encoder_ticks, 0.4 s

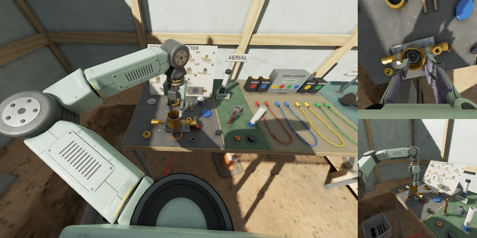R joints -67 106 74 118 68 96 -41, 625 33 126, 0 0 -100, -23 -97 0, 38. Torso joints 618. Camera 233 3 521, 65 3 -76, 4 -100 0
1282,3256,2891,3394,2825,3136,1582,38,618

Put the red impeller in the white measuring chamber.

1337,3244,2880,3406,2829,3147,1710,19,618
